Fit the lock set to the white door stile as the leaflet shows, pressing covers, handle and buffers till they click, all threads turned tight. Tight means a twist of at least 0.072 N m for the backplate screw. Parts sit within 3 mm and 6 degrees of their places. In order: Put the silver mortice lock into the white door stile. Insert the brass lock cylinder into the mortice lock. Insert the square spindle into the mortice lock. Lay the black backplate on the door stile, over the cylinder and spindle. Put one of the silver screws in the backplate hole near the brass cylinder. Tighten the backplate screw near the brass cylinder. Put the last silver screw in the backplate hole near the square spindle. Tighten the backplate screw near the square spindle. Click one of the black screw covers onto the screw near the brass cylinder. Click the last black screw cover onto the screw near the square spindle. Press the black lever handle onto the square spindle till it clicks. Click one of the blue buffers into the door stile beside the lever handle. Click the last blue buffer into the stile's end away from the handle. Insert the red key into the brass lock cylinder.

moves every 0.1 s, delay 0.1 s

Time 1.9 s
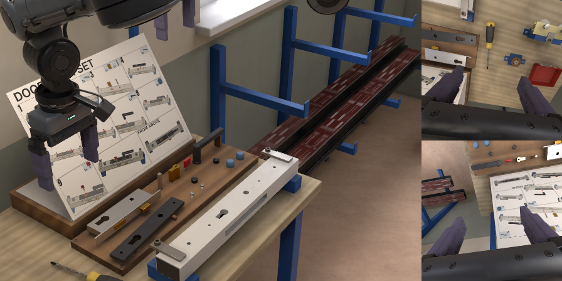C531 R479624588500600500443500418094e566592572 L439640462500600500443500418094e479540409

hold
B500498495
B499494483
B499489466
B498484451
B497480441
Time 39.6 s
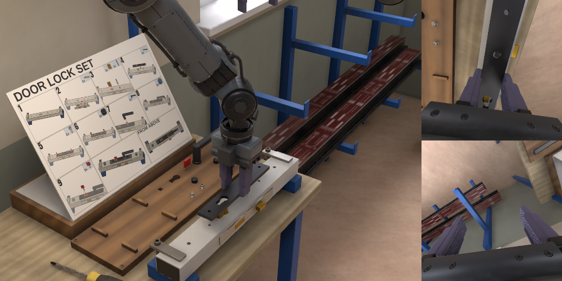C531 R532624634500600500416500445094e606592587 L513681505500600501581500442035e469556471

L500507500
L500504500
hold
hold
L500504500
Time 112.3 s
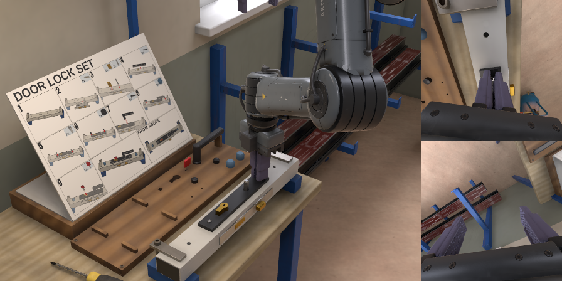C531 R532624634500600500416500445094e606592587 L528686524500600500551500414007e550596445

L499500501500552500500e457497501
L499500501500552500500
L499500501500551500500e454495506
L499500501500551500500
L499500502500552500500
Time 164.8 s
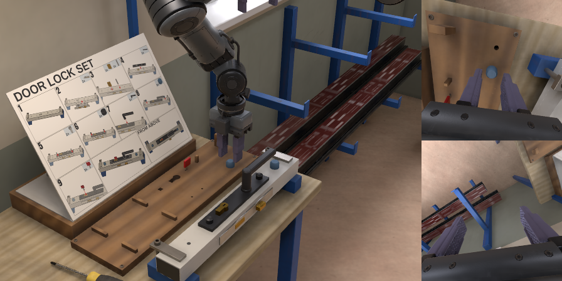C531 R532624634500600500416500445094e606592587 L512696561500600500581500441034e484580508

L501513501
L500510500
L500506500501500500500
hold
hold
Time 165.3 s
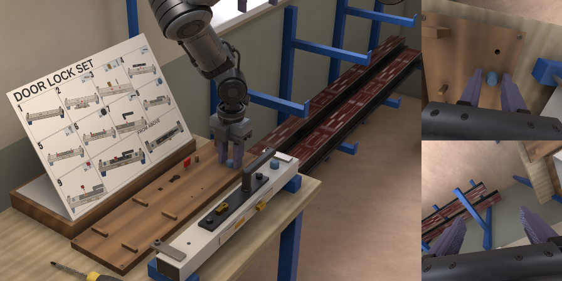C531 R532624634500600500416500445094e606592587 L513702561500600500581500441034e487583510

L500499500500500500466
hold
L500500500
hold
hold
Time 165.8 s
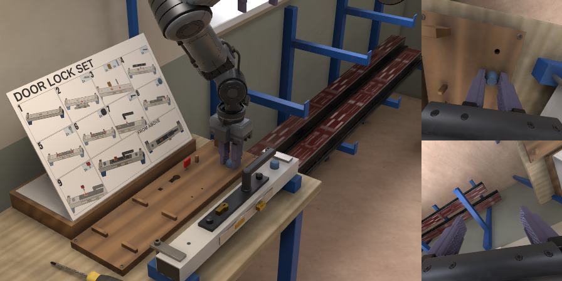C531 R532624634500600500416500445094e606592587 L513702561500600500581500441021e487583509

hold
hold
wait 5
L501494501
L500487500
L499482497
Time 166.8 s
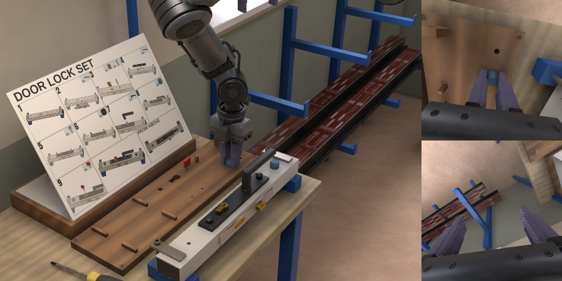C531 R532624634500600500416500445094e606592587 L513701561500600500581500441019e486582509

L498481492
L494481480
L491481467
L489483458
L488485455
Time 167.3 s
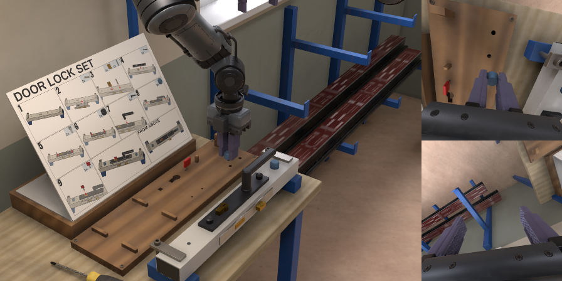C531 R532624634500600500416500445094e606592587 L510690552500600501581500441019e479576500

L488487453
L488489452
L488490452
L487491453
L487493452
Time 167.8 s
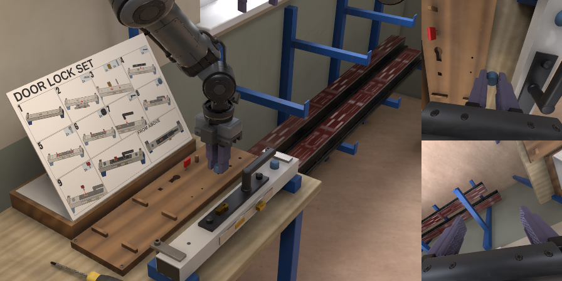C531 R532624634500600500416500445094e606592587 L504683526500600500581500441019e471564477

L488493452
L488494452
L487495452
L487496452
L488498452
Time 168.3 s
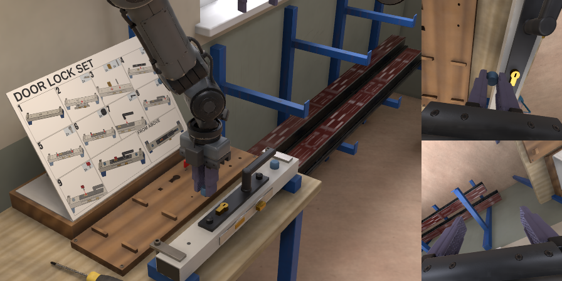C531 R532624634500600500416500445094e606592587 L497679499500600500581500441019e471549459

L488500454
L489502458
L491505466
L493508475
L496509486
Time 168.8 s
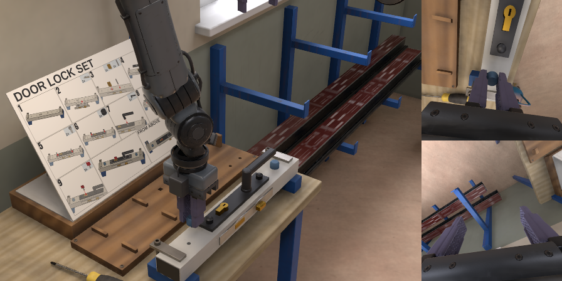C531 R532624634500600500416500445094e606592587 L491680475500600500581500441019e473540449

L499508495
L500505498
hold
hold
hold
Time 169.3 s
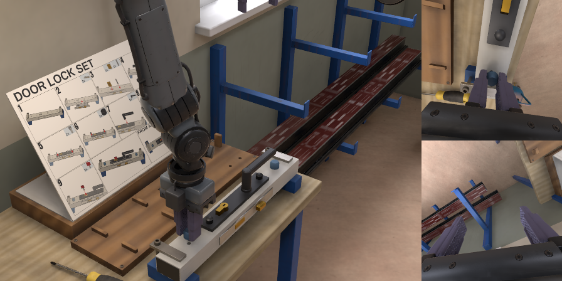C531 R532624634500600500416500445094e606592587 L489683471500600500581500441019e473541450

L500504501
L499508501
L499508500499500501500
L500506500
L500504500500500500500
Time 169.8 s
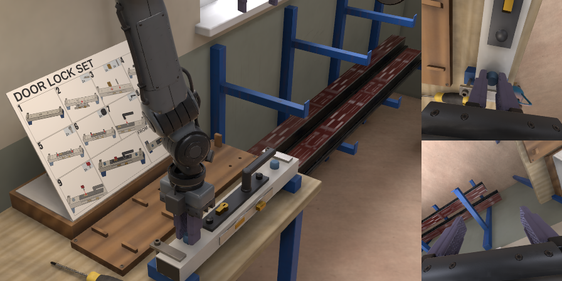C531 R532624634500600500416500445094e606592587 L489686472499600500581500441019e473544451

L500501500
hold
hold
L500505500
L500511500
L501512501
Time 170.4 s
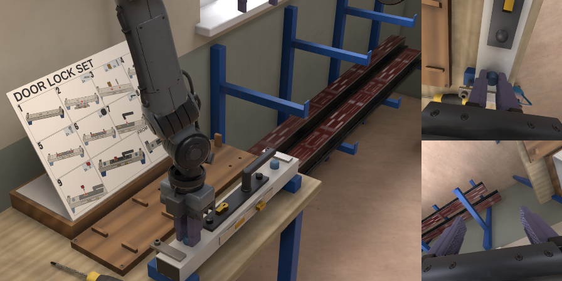C531 R532624634500600500416500445094e606592587 L489687472500600500581500441019e473546451

L500515501
L500516501
L500515501
L500510501
L500506501
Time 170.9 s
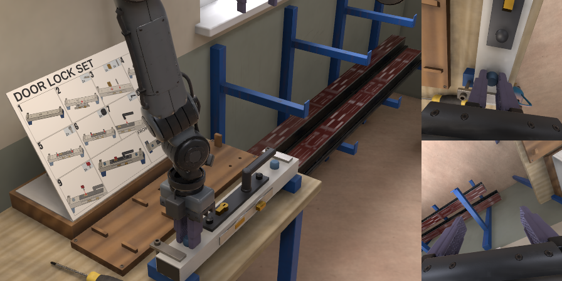C531 R532624633500600500416500445094e606592587 L489688471500600500581500441019e473546452

L500502501
L500499501
L500498501
hold
hold
hold
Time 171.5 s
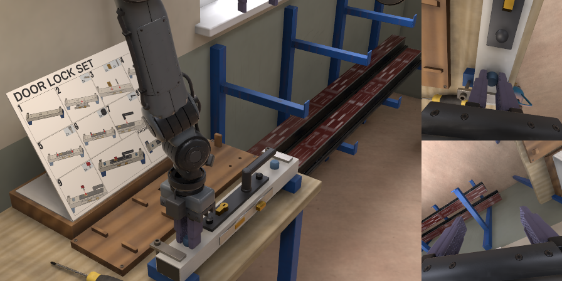C531 R532624634500600500416500445094e606592587 L489688471500600500581500441019e473546451

L500498501500500500515
hold
hold
hold
hold
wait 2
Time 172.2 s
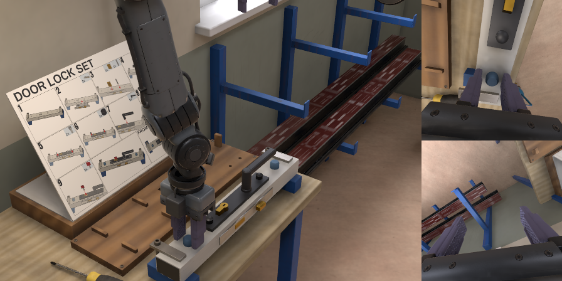C531 R532624634500600500416500445094e606592587 L489687472500600500581500441034e473546451

hold
L500494500
L500487500500500500489
L499483502
L499483508
L499487522
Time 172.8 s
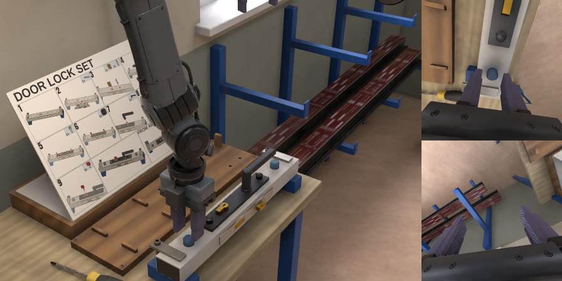C531 R532624634500600500416500445094e606592587 L489681472500600500581500441034e473541450

L498491536
L498495546
L497498550
L497501552e494519524
L497503551e494520528
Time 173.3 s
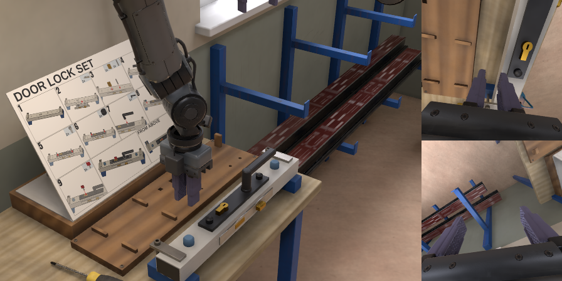C531 R532624634500600500416500445094e606592587 L488678495500600500581500441023e471544454

L497504551e495522531
L497506551
L497507551
L497507551
L497509551
